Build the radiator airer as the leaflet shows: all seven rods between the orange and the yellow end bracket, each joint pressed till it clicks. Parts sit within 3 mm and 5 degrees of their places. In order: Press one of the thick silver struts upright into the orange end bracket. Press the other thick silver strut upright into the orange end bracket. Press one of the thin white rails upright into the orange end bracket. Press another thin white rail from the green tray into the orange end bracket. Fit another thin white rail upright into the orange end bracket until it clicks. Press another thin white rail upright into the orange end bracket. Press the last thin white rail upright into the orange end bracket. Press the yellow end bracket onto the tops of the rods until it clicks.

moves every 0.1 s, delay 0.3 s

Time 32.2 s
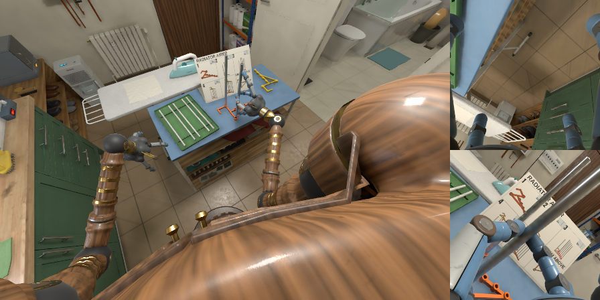C561 R522658429432500573573500568007t500487677i645500658m500513677r355500657e552675276 L391689350491592537536538415195t500610679i610500679m500390679r390500679e388661226

R500502499
R500504499
R500505499
R499504499500500499500
R499504500
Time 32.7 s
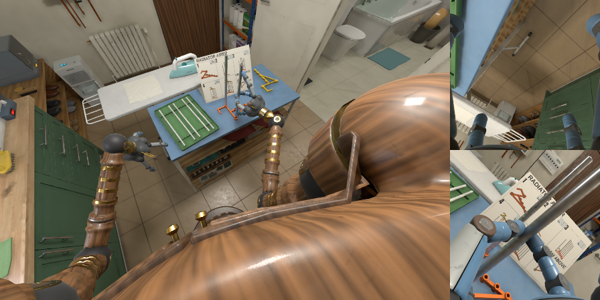C561 R522659429432500573573500568007t500487677i645500658m500513677r355500657e551675276 L391689350491592537536538415195t500610679i610500679m500390679r390500679e388661226

R500504499
R501505499
R501505499
R501505499
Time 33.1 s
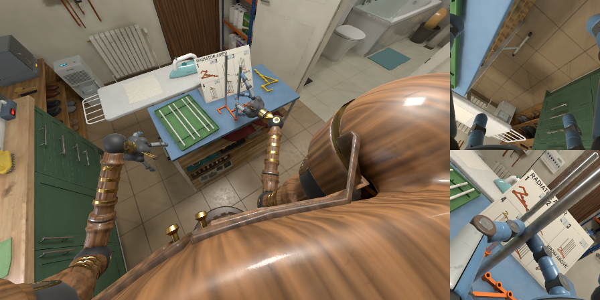C561 R522661429432500573573500568007t500487677i645500658m500513677r355500657e551675276 L391689350491592537536538415195t500610679i610500679m500390679r390500679e388661226

R500505499
R500504499
R500504499
R501505499
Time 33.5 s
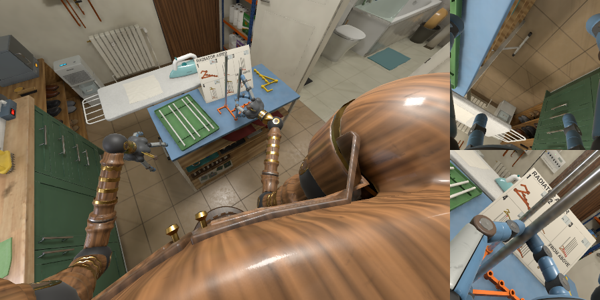C561 R522664429432500573573500568007t500487677i645500658m500513677r355500657e551675275 L391689350491592537536538415195t500610679i610500679m500390679r390500679e388661226

R501505499
R501507499
R500509500t500530478i492500506m498455459
R500511500
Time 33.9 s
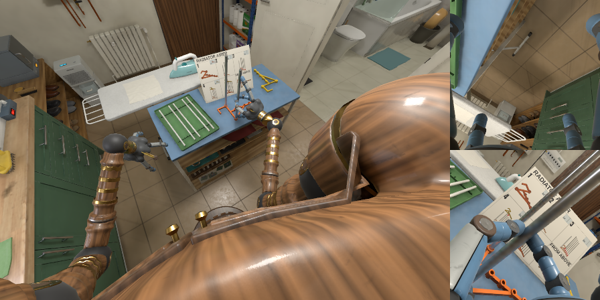C561 R522665429432500573573500568007t500487677i645500657m501513677r355500658e551675276 L391689350491592538536538415195t500610679i610500679m500390679r390500679e388661227

R500512500t500532476m498457462
R501499500
Ri490500508r508500506
hold
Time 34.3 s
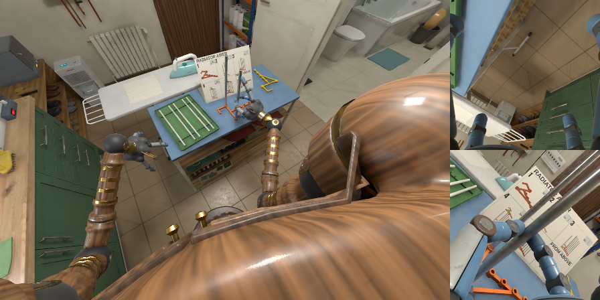C561 R522666430432500573573500568007t500486677i646500656m504513677r357500659e551675277 L391690350491592538536538415195t500610679i610500679m500390679r390500679e388661227

hold
hold
hold
R500500498t500517489i495500504m499475483r504500503
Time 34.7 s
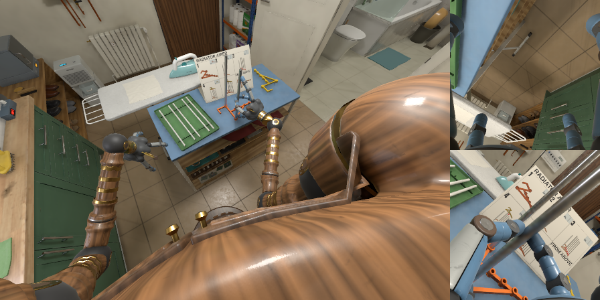C561 R522666429432501573573500568007t500487678i645500657m503513677r356500659e551675275 L391689350491592537536538415195t500610679i610500679m500390679r390500679e387661226

Rt500499500i501500500m500499500r500500501
Ri500501500m500501500r500500501
R500499499t500499500i499500500m500501500r501500500
Rt500499499i500500499m500501499r502500501
Rt500498499i499500500m500502499r501500500
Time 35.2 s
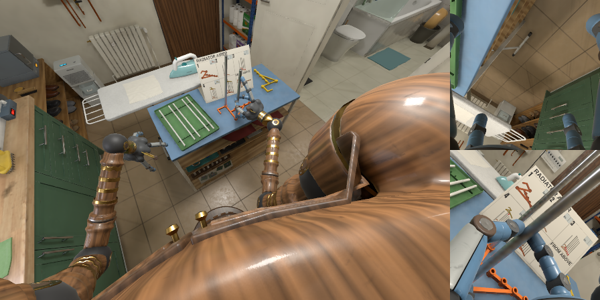C561 R522666429432500573573500568010t500484678i646500657m503515678r356500658e551675275 L391689350491592537536538415195t500610679i610500679m500390679r390500679e387661226

Rt500498499i501500499m499503499
Rt500498499
Rt500499500m500501500
Ri503500498
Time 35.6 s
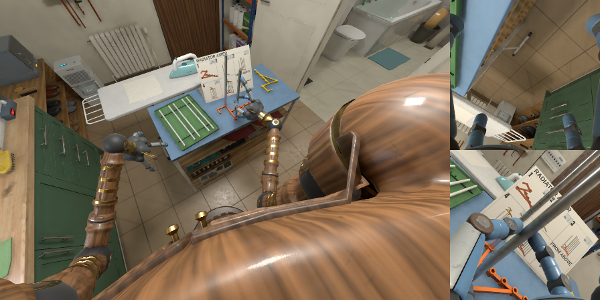C561 R522666429432500573573500568015t500482678i643500658m503517677r357500659e551675275 L391689350491592537536538415195t500610679i610500679m500390679r390500679e388661226

R505499494i502500499
R515499484
R516497476498499498500t500499501m499501501r499500500
R509492472493497494500t500498501m498502501
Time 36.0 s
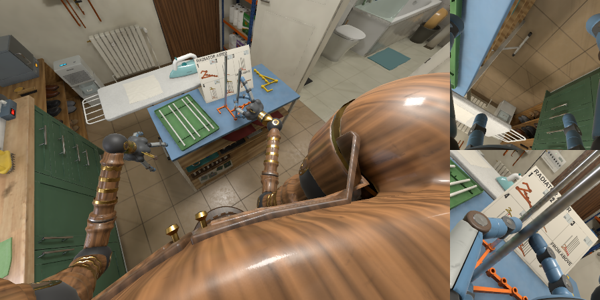C561 R523666428432500573573500568018t500481678i646500656m503519677r357500659e551675274 L391689350491592537536538415195t500610679i610500679m500390679r390500679e388661226

R494489472489496490500m498502501r499500499
R477490475487496488500m498502501r499500499
R462492480487496488500
R454495485486496488500
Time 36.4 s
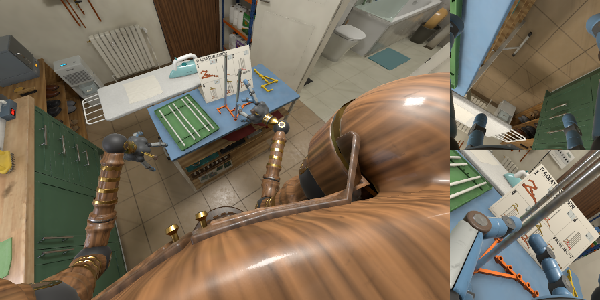C561 R525664417430513570571500570021t500479678i646500657m501520678r356500658e548675269 L391689350491592537536538415195t500610679i610500679m500390679r390500679e387661226

R450499491486497488500t500504500m500496500
R449502497487498487500t500508496i499500502m500489494r501500502
R449506502487499487500t500501500i500500501m500499500r499500500
R451509508487500488500t500503499i499500501m500495498r501500501
